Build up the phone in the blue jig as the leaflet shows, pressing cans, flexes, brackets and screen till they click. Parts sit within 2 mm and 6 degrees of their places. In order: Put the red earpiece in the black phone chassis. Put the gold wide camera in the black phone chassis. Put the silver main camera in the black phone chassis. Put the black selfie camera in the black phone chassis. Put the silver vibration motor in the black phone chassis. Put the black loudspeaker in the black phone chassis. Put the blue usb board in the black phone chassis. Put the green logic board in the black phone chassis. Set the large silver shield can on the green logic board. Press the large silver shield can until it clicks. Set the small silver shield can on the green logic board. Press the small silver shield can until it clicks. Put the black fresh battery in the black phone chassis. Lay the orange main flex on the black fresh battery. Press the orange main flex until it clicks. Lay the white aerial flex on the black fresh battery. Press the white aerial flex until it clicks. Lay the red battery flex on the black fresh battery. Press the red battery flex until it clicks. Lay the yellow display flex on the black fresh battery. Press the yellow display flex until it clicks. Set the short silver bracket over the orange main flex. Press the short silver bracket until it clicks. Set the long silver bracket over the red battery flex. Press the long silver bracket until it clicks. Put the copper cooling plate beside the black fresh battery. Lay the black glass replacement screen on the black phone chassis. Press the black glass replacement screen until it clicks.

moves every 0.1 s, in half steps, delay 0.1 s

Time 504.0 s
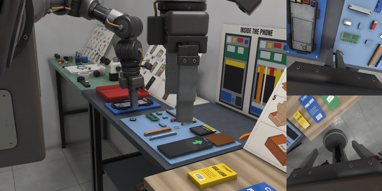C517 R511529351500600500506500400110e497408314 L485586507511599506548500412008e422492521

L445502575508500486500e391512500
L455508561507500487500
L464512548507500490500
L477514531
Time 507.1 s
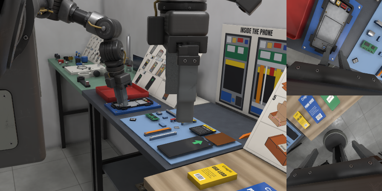C517 R511529351500600500506500400110e497408314 L477588515516598508572495430027e413494521

L522498455489462509500
L524500457489460509500
L524502457490460507500
L522504455492460509500
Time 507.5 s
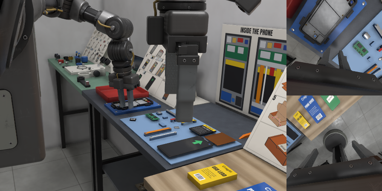C517 R511529351500600500506500400110e497408314 L482588506508600505588495453027e424493521

L521502457492464509500
L521504459493464507500
L517506467495470506500
L514508472497476506500
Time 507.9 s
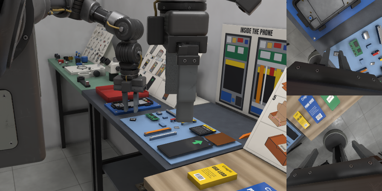C517 R511529351500600500506500400110e497408314 L486589498502600501597498476027e435494519

L509512481499484504500
L504514490497492503500
L501510496499496501500
hold
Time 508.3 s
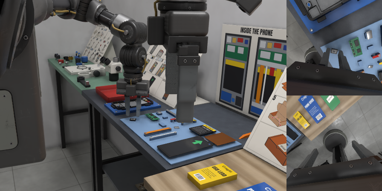C517 R511529351500600500506500400110e497408314 L487591495500600500599500484027e439495518

hold
hold
L500508500
L501516501
L500518500
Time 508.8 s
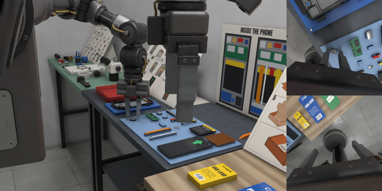C517 R511529351500600500506500400110e497408314 L487593495500600500599500484027e439496518

L500512500
hold
hold
L500500500500500500493
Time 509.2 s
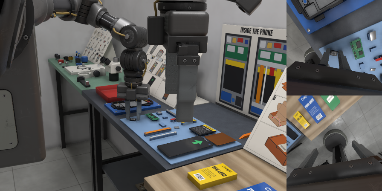C517 R511529351500600500506500400110e497408314 L487595495500600500599500484027e439497518

hold
hold
hold
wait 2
L500490500
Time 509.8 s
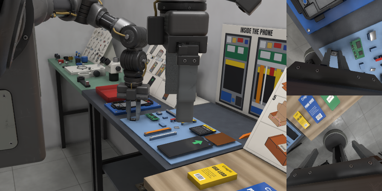C517 R511529351500600500506500400110e497408314 L487595495500600500599500484022e439497518

L499480501500498500500
L495470512499492501500
L488466522497484503500
L479472535496474507500
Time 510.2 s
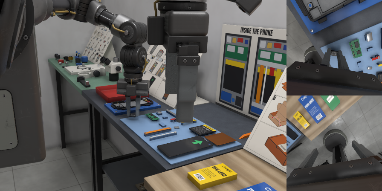C517 R511530351500600500506500400110e497408314 L486590497499600499599501489022e437494519

L474482546496466510500
L471490552496464513500
L471494552496464513500
L472496551498466511500e487494502
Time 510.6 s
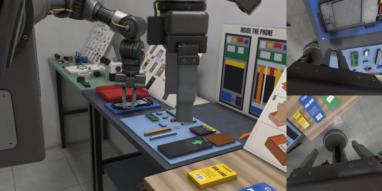C517 R511529351500600500506500400110e497408314 L481587507492600495599509514022e432493520

Re500500500 L472500551499466513500e497488500
L472500551499466513500e506486497
L475502545500468511500
L479508538502474510500
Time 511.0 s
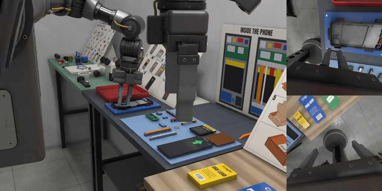C517 R511529351500600500506500400110e497408314 L475587517485599491592517536022e432491520

L483508530500480508500
L490510520500488506500
L495512509502494504500
hold
